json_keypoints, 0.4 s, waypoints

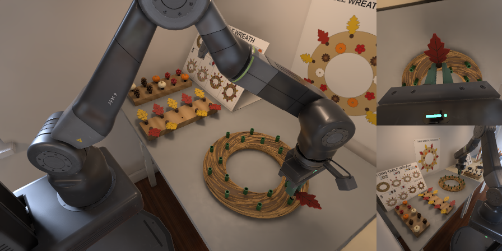R 477 -419 89, 0 0 -100, -98 20 0, 13. Base. Camera 71 -503 618, 46 58 -67, 77 -64 -3
{"arm": {"points": [477.3, -418.9, 208.7, 493.6, -422.1, 88.7, 461.3, -415.6, 88.7]}, "base": [0.0, 0.0, 0.000]}

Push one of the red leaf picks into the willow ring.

{"arm": {"points": [477.3, -419.2, 199.3, 492.2, -422.1, 79.3, 462.7, -416.2, 79.3]}, "base": [-0.1, 0.1, 0.000]}
